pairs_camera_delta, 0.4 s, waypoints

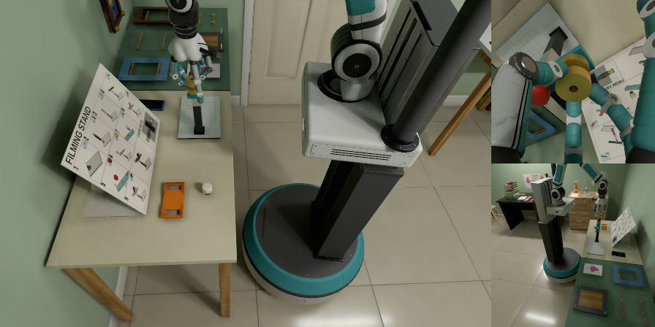R -162 -253 950, -4 60 80, -100 1 -6, 30, tips 0 -22 146, 89 -29 145, 14 20 146, -12 19 146, -89 -29 145. Base. Camera 1647, 5 -62 -78

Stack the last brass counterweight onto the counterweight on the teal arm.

position x=-1 y=+6 z=+8 grip=-15 thumb thumb_x=+0 thumb_y=+20 thumb_z=-11 index index_x=+0 index_y=+0 index_z=+0 middle middle_x=-12 middle_y=-14 middle_z=-9 ring ring_x=+14 ring_y=-15 ring_z=-11 little little_x=+0 little_y=+0 little_z=+0 | base forward=+0 left=+0 turn_left=+0.0
